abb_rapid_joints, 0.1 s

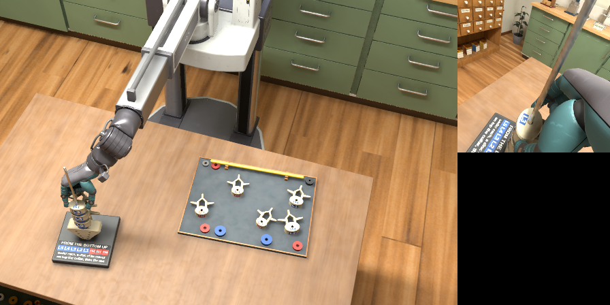R joints -3 95 213 -36 -70 91, 851 -61 193, 36 6 -93, 23 -97 3, 23, tips 15 17 122, 15 78 123, 7 33 70, -7 29 64, -17 31 56. Torso joints 630. Base. Camera 1570 564 1615, -58 -15 -80, -29 96 3
MoveAbsJ [-2.5,95.0,212.7,-36.0,-70.1,91.2], vmax, fine, tool0;
g_MoveTo 23.2;
Set_thumb [14.7,16.9,121.8];
Set_index [15.2,77.7,123.0];
Set_middle [6.8,32.6,69.7];
Set_ring [-7.4,28.5,64.1];
Set_little [-17.3,31.1,56.2];
Set_torso [629.5];
Set_base [0.0,0.0,0.0];

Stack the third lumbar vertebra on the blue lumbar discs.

MoveAbsJ [-2.5,95.0,212.6,-36.1,-70.1,91.2], vmax, fine, tool0;
g_MoveTo 24.1;
Set_thumb [14.6,16.3,121.8];
Set_index [16.3,78.0,122.9];
Set_middle [6.8,32.3,70.2];
Set_ring [-7.5,28.6,63.7];
Set_little [-16.8,31.2,56.6];
Set_base [0.2,0.0,0.0];
